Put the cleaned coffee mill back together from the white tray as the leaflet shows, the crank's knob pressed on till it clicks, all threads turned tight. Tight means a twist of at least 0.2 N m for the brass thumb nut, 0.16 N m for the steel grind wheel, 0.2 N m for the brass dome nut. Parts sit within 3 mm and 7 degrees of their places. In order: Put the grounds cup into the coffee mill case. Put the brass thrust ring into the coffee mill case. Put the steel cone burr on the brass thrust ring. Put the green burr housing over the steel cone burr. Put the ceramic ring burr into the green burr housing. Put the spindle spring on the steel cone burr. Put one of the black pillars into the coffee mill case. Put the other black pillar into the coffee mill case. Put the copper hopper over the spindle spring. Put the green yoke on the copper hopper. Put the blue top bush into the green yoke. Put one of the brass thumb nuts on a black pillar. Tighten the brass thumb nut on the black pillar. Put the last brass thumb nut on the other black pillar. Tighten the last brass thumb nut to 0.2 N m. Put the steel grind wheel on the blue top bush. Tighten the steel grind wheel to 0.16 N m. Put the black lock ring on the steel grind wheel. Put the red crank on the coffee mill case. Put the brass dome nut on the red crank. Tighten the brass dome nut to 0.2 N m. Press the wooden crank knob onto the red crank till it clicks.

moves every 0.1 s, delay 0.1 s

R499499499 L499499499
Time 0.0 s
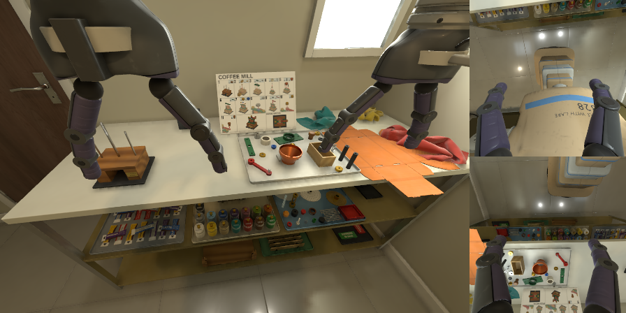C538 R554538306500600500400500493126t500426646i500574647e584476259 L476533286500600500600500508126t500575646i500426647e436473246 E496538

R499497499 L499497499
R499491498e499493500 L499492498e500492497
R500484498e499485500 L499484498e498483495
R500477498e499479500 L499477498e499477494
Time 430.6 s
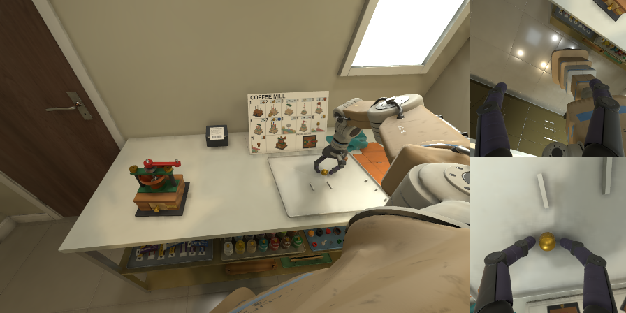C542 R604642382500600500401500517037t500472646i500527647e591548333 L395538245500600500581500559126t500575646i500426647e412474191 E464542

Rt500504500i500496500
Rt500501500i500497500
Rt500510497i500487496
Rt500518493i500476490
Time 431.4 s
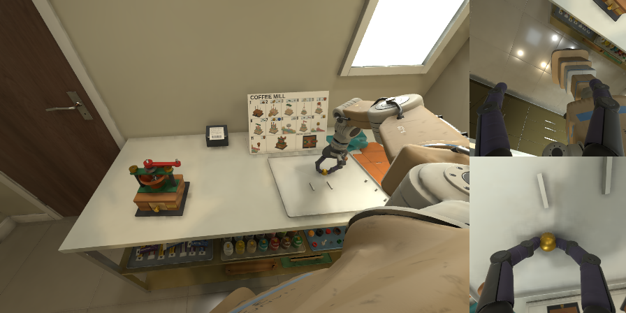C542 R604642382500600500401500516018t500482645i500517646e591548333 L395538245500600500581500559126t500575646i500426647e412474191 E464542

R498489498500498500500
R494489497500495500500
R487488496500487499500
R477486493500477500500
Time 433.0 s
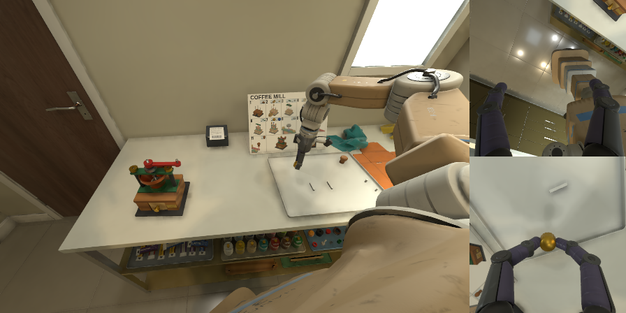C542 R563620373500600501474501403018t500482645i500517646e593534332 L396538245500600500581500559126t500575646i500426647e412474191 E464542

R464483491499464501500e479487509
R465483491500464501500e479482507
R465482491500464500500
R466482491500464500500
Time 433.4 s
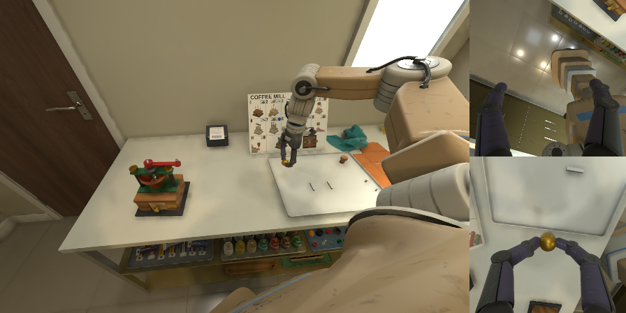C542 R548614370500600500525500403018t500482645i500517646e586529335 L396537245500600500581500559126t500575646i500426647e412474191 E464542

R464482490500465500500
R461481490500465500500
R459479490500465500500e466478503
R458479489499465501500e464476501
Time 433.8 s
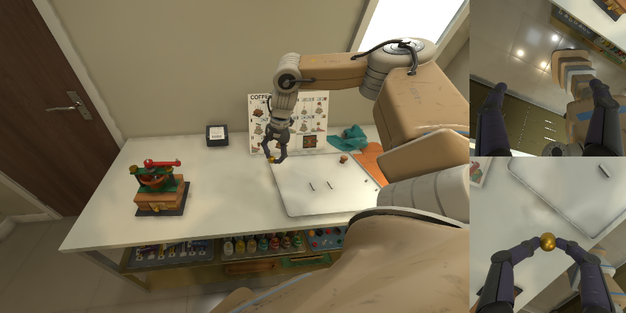C542 R533607366500600500570500429018t500482645i500517646e575523338 L396537245500600500581500559126t500575646i500426647e412474191 E464542

R458479489499464501500e463479499
R458479489500464500500
R457479489501464500500
R457479489500464501500
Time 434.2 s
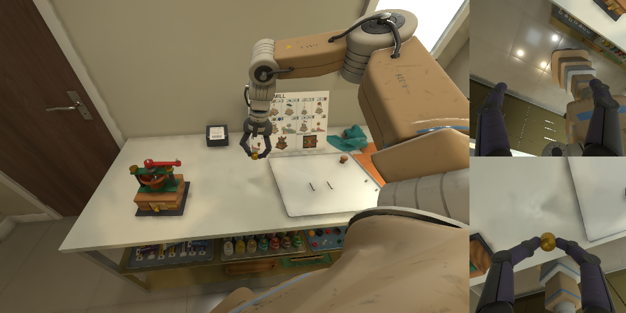C542 R516599363500600500596499473018t500482645i500517646e561513337 L396537245500600500581500559126t500575646i500426647e413474191 E464542

R458480490500464501500
R459480490500465500500
R458479489500464500500
R458479489500464500500
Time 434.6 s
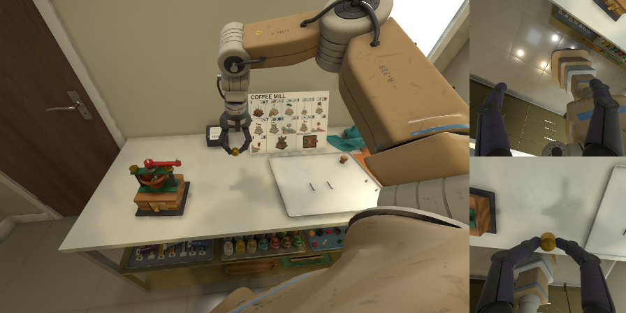C542 R498591359500600500597500524018t500482645i500517646e545508334 L396537245500600500581500559126t500575646i500426647e413474191 E464542

R460480490500465501500
R460480490500465501500
R465482491500469501500
R473486493500476500500
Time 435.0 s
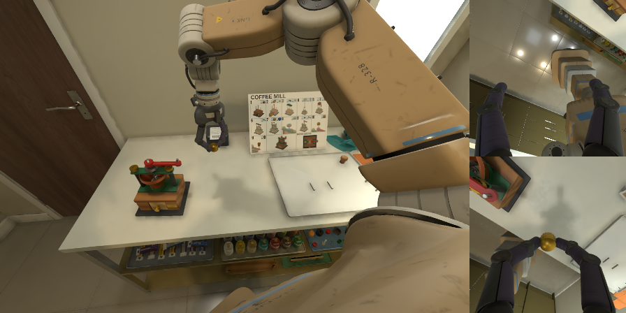C542 R481583355500600500573500569018t500482645i500517646e528503326 L396537245500600500581500559126t500575646i500426647e413474191 E464542

R483491495500485500500
R494495497500493501500
R500498499
hold
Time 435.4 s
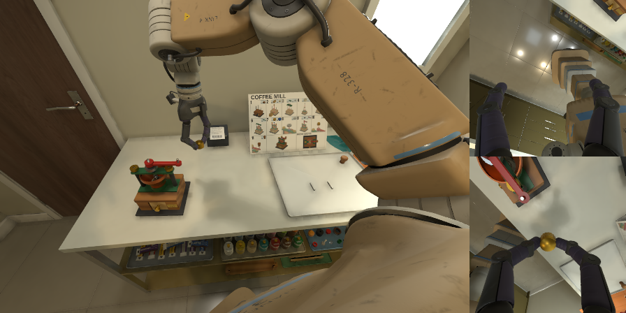C542 R472579353500600500554500584018t500482645i500517646e519503320 L396537245500600500581500559126t500575646i500426647e413474191 E464542

hold
hold
R502499499
R503500499
R504501499
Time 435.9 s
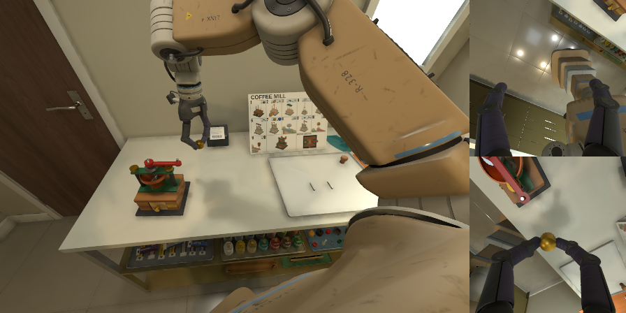C542 R472579353500600500554500584018t500483645i500517646e519503320 L396537245500600500581500559126t500575646i500426647e413474191 E464542

R503500499
hold
hold
hold
B503505500
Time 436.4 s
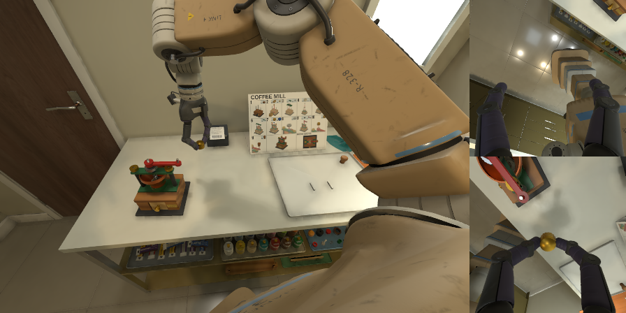C542 R473580353500600500554500584018t500483645i500517646e520503321 L396537245500600500581500559126t500575646i500426647e413474191 E464542

B509516500
B516530499
R496499498501500499500 B522541499
B527549499
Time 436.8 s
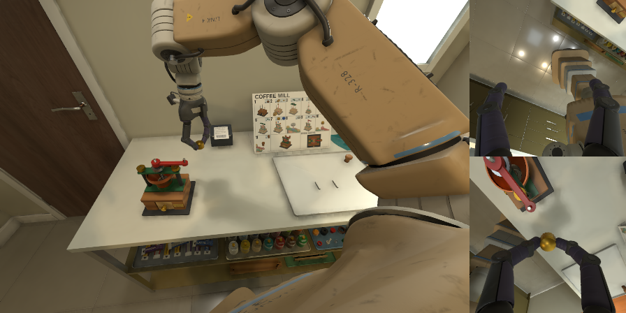C542 R472580353499600499554501584018t500483645i500517646e520503320 L395537245499600500581501559126t500575646i500426647e414474191 E464542

B529552499
B528551498
B525546499
B521539499
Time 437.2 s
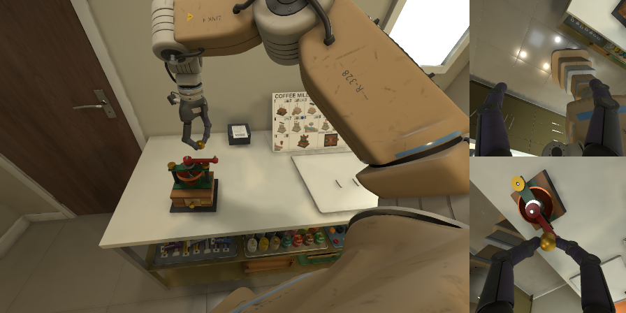C542 R473580353500600500554500584018t500483645i500517646e523503321 L396538245500600500581500559126t500575646i500426647e417474191 E464542

B514526500
B507512500
hold
hold
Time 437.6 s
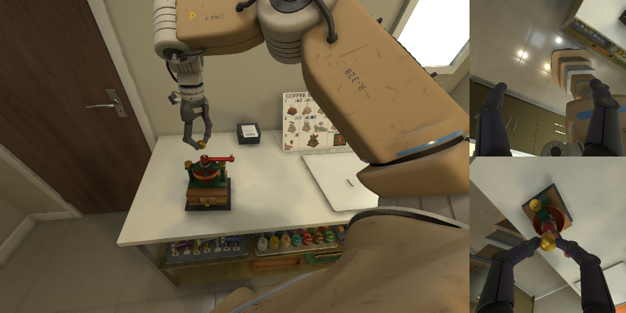C542 R474580353500600500554499584018t500483645i500517646e522502321 L397537245500600500581500559126t500575646i500426647e415474191 E464542

hold
hold
hold
hold
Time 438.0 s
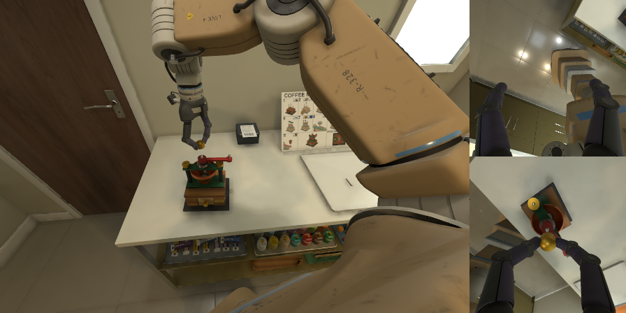C542 R473580353500600500554500584018t500483645i500517646e520502320 L396537245500600500581500559126t500575646i500426647e413474191 E464542

hold
hold
hold
hold
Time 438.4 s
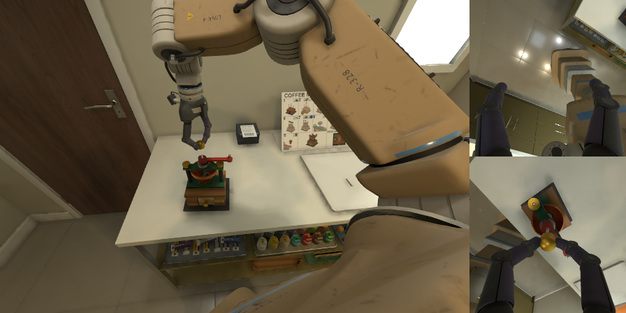C542 R473580353500600500554500584018t500483645i500517646e520502320 L396537245500600500581500559126t500575646i500426647e413474191 E464542

R501508499
R500516499500500499500
R501519499
R501517499
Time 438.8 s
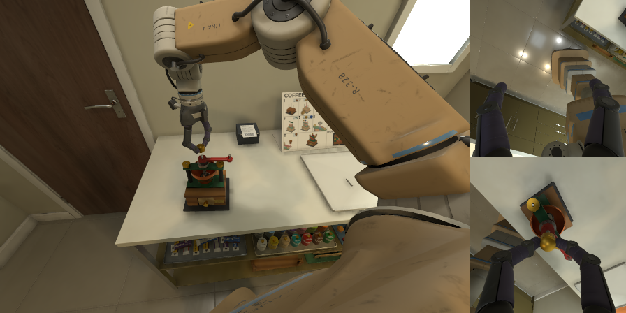C542 R472584353501600500554499584018t500483645i500517646e519504321 L396537245500600500581500559126t500575646i500426647e413474191 E464542

R501513499
R501507499500500500500
R501503499
hold
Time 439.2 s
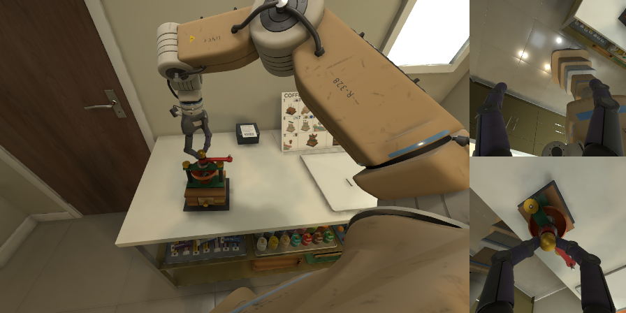C542 R472589353501600500554499584018t500483645i500517646e519507323 L396537245500600500581500559126t500575646i500426647e413474191 E464542

R502499499
hold
hold
hold
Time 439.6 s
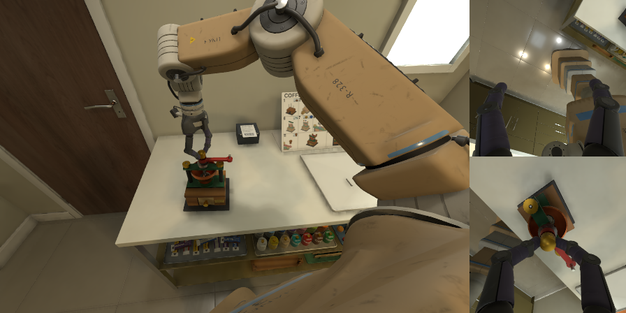C542 R472590353501600500554499584018t500483645i500517646e519508323 L396537245500600500581500559126t500575646i500426647e413474191 E464542

hold
R501498499
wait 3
R501500499
R501501499500502500500
R502500499500515500500
R502499499500529500500
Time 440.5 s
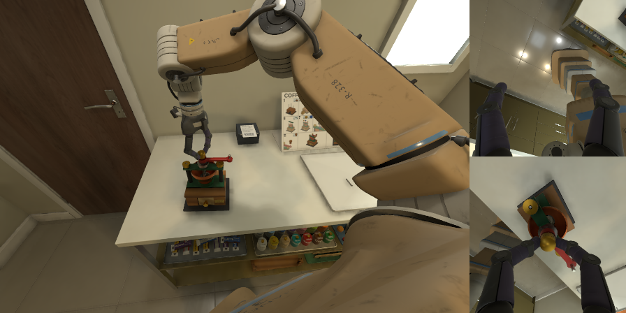C542 R472590353502600500556499583018t500483645i500517646e519508323 L396537245500600500581500559126t500575646i500426647e413474191 E464542

R501499499500543500500
R501499499500552500500
R502499499500556500500e499506502
R502499499500557500500
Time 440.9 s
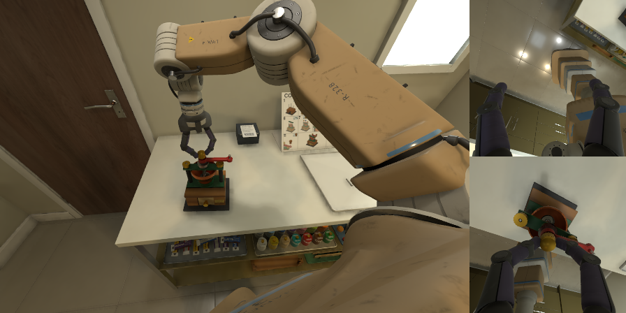C542 R472590353501600499597499522018t500483645i500517646e518511325 L396537245500600500581500559126t500575646i500426647e413474191 E464542

R502498499501557500500e499501500
R502498499500557500500e500500500
R502498499500557500500e500499500
R502498499500557500500e500500500
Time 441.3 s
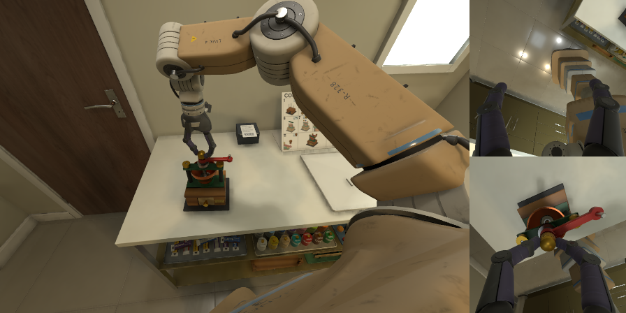C542 R472590353500600498588499453018t500483645i500517646e519511325 L396537245500600500581500559126t500575646i500426647e413474191 E464542

R502498499500558500500e500500500
R502498499500557500500
R502498498500556500500e500501501
R502498498500557500500e500499500
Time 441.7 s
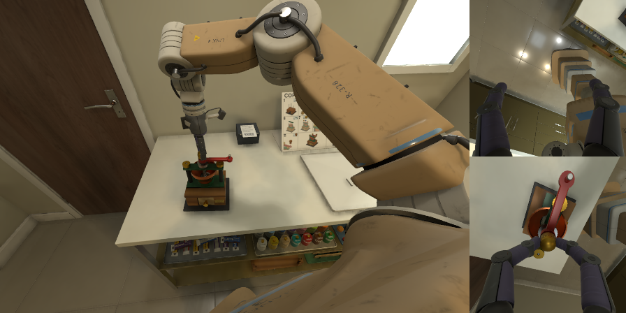C542 R472590353499600499516499401018t500483645i500517646e521511327 L396537245500600500581500559126t500575646i500426647e413474191 E464542

R502498498500558500500e500498499
R502498498500558500500
R502498498500558500500e498502500
R502498498500558500500e498500499
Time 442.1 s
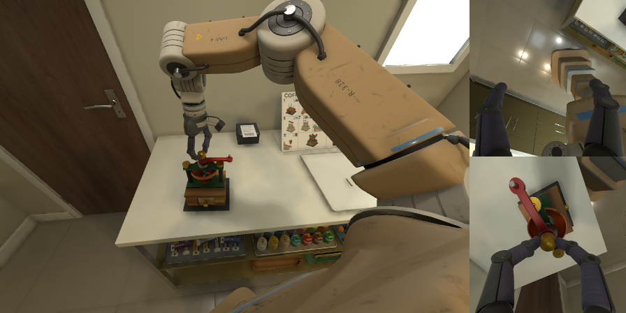C542 R473590353499600500447499415018t500483645i500517646e522511327 L396537245500600500581500559126t500575646i500426647e413474191 E464542

R501498498500558500500e497500498
R501498498500558500500e497501498
R501498498500557500500e496500497
R501498498500558500500e496502498
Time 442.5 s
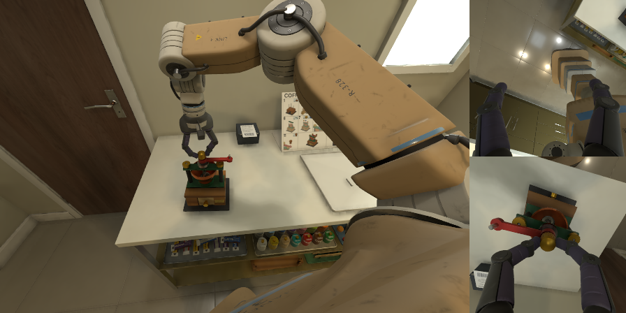C542 R472590353499600501402499481018t500483645i500517646e521511327 L396537245500600500581500559126t500575646i500426647e413474190 E464542

R501498498500558500500e495501497
R501498498500558500500e495501497
R501498499500557500500e495501497
R501498499500558501500
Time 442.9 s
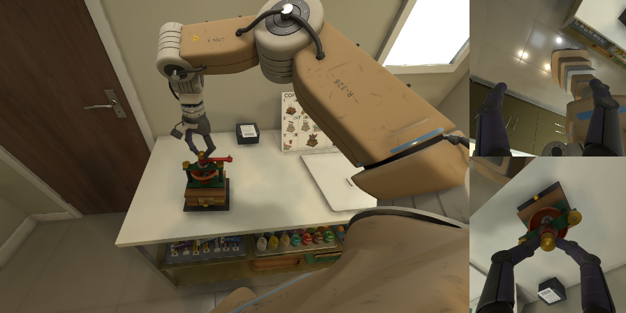C542 R472590353500600501420499560018t500483645i500517646e520511326 L396537245500600500581500559126t500575646i500426647e413474190 E464542

R501498499500557500500e495507499
R501498499500554500500
R501498499500536500500e494502497
hold
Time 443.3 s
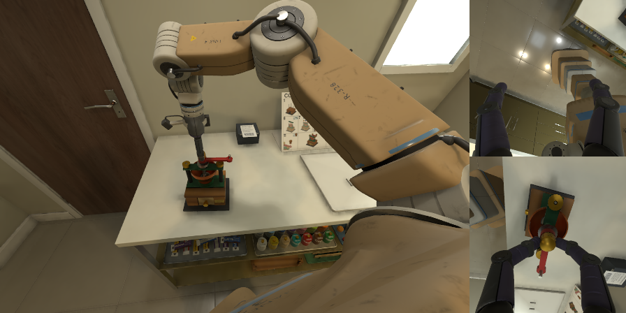C542 R472590353501600501485499599018t500483645i500517646e519513326 L396537245500600500581500559126t500575646i500426647e413474191 E464542

hold
hold
Rt500510496i500484494
R501498499500497500500t500501500i500499500
R501498499500489500500t500498500i500502500
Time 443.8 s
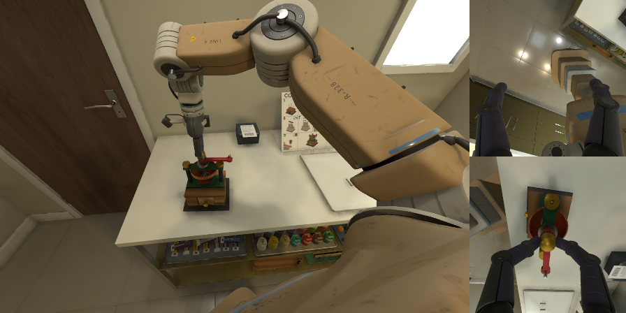C542 R472590353501600501489499599019t500482646i500517646e519512326 L396537245500600500581500559126t500575646i500426647e413474191 E464542

R502498498500479500500t500496500i500504500
R502498498500463501500t500496499i500504499
R502499499499449501500i500503500
R502499499499443500500t500498500
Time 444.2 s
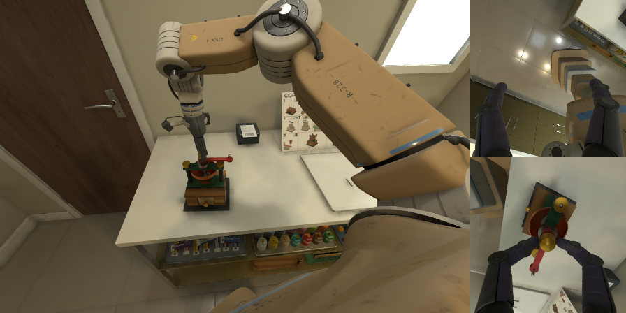C542 R472590353500600501451499587028t500477646i500522646e520510326 L396537245500600500581500559126t500575646i500426647e413474191 E464542

R502499499500443500500i500502501
R502498499500442500500t500499501e499498498
R502498499500442500500e498502500
R501499499500442500500t500499500i500501500
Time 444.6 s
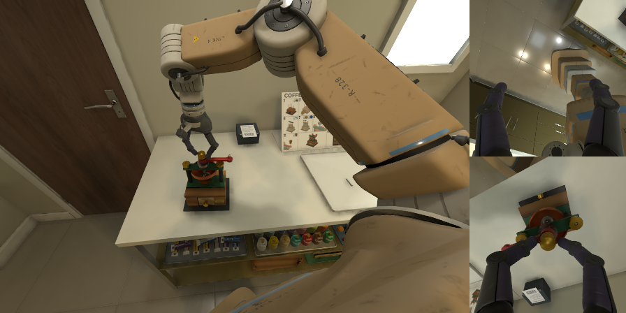C542 R472590353500600500403500523031t500476646i500524647e520508325 L396537245500600500581500559126t500575646i500426647e413474191 E464542

R501499499500442500500e497502499
R502499499500442500500
R502499499500442500500e498503500
R502499499500442500500
